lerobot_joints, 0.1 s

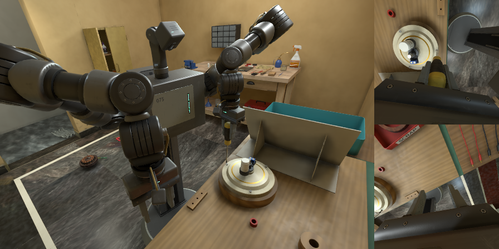R joints 135 33 -126 111 -69 31 -18, 490 -271 247, 1 0 -100, 0 -100 0, 56. L joints 135 17 -107 135 -56 28 -60, 351 114 237, 0 0 -100, -100 0 0, 29. Torso joints 689. Base. Camera 783 -356 634, -74 47 -48, 57 82 -7
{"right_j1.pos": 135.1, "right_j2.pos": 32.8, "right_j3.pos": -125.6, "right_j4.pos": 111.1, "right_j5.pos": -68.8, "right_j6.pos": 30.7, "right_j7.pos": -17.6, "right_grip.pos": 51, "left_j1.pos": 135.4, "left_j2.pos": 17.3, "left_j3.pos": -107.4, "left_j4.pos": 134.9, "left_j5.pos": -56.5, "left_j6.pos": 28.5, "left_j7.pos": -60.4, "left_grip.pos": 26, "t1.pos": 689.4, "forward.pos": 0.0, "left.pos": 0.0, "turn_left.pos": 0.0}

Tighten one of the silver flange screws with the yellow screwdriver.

{"right_j1.pos": 135.0, "right_j2.pos": 32.8, "right_j3.pos": -125.6, "right_j4.pos": 111.0, "right_j5.pos": -68.8, "right_j6.pos": 30.7, "right_j7.pos": -17.6, "right_grip.pos": 51, "left_j1.pos": 135.7, "left_j2.pos": 17.2, "left_j3.pos": -107.6, "left_j4.pos": 135.2, "left_j5.pos": -56.0, "left_j6.pos": 28.4, "left_j7.pos": -27.0, "left_grip.pos": 0, "t1.pos": 689.3, "forward.pos": 0.0, "left.pos": 0.0, "turn_left.pos": 0.0}
